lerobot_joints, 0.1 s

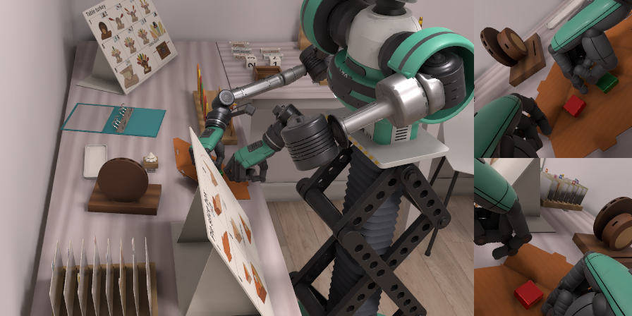R joints -25 39 3 112 82 -47 -38, 335 -215 13, -2 40 -91, 83 52 21, 0, tips 21 44 80, 18 44 123, 6 34 76, -9 33 67, -21 34 61. L joints 72 1 -116 109 24 -85 110, 279 -129 37, 2 -1 -100, -97 24 -2, 17, tips 17 -24 107, 17 -69 108, 6 -43 74, -10 -40 66, -21 -39 59. Torso joints 326. Base. Camera 902 1258 978, -34 -80 -50, -93 36 5
{"right_j1.pos": -25.2, "right_j2.pos": 39.1, "right_j3.pos": 3.3, "right_j4.pos": 111.9, "right_j5.pos": 82.4, "right_j6.pos": -47.0, "right_j7.pos": -37.8, "right_grip.pos": 0, "right_thumb_x.pos": 21.1, "right_thumb_y.pos": 44.2, "right_thumb_z.pos": 80.3, "right_index_x.pos": 17.9, "right_index_y.pos": 44.0, "right_index_z.pos": 123.1, "right_middle_x.pos": 5.9, "right_middle_y.pos": 34.1, "right_middle_z.pos": 75.8, "right_ring_x.pos": -9.0, "right_ring_y.pos": 33.1, "right_ring_z.pos": 67.1, "right_little_x.pos": -20.8, "right_little_y.pos": 33.8, "right_little_z.pos": 60.8, "left_j1.pos": 72.4, "left_j2.pos": 1.2, "left_j3.pos": -115.8, "left_j4.pos": 108.6, "left_j5.pos": 23.9, "left_j6.pos": -84.7, "left_j7.pos": 109.7, "left_grip.pos": 18, "left_thumb_x.pos": 16.5, "left_thumb_y.pos": -24.1, "left_thumb_z.pos": 106.5, "left_index_x.pos": 17.2, "left_index_y.pos": -69.3, "left_index_z.pos": 107.8, "left_middle_x.pos": 6.2, "left_middle_y.pos": -43.4, "left_middle_z.pos": 74.3, "left_ring_x.pos": -9.6, "left_ring_y.pos": -40.3, "left_ring_z.pos": 66.4, "left_little_x.pos": -21.3, "left_little_y.pos": -38.8, "left_little_z.pos": 59.1, "t1.pos": 326.3, "forward.pos": 0.0, "left.pos": 0.0, "turn_left.pos": 0.0}

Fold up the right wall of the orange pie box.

{"right_j1.pos": -24.7, "right_j2.pos": 38.6, "right_j3.pos": 2.3, "right_j4.pos": 110.0, "right_j5.pos": 82.1, "right_j6.pos": -46.9, "right_j7.pos": -39.0, "right_grip.pos": 0, "right_thumb_x.pos": 21.1, "right_thumb_y.pos": 44.4, "right_thumb_z.pos": 80.3, "right_index_x.pos": 17.5, "right_index_y.pos": 47.1, "right_index_z.pos": 124.0, "right_middle_x.pos": 5.9, "right_middle_y.pos": 34.6, "right_middle_z.pos": 75.5, "right_ring_x.pos": -9.1, "right_ring_y.pos": 33.2, "right_ring_z.pos": 67.2, "right_little_x.pos": -20.7, "right_little_y.pos": 33.8, "right_little_z.pos": 60.8, "left_j1.pos": 72.4, "left_j2.pos": 1.0, "left_j3.pos": -115.7, "left_j4.pos": 108.2, "left_j5.pos": 24.1, "left_j6.pos": -84.5, "left_j7.pos": 109.6, "left_grip.pos": 18, "left_thumb_x.pos": 16.5, "left_thumb_y.pos": -24.0, "left_thumb_z.pos": 106.5, "left_index_x.pos": 16.3, "left_index_y.pos": -68.6, "left_index_z.pos": 108.4, "left_middle_x.pos": 6.2, "left_middle_y.pos": -44.3, "left_middle_z.pos": 74.2, "left_ring_x.pos": -9.7, "left_ring_y.pos": -40.3, "left_ring_z.pos": 66.5, "left_little_x.pos": -21.0, "left_little_y.pos": -38.8, "left_little_z.pos": 59.1, "t1.pos": 325.8, "forward.pos": 0.0, "left.pos": 0.0, "turn_left.pos": 0.0}
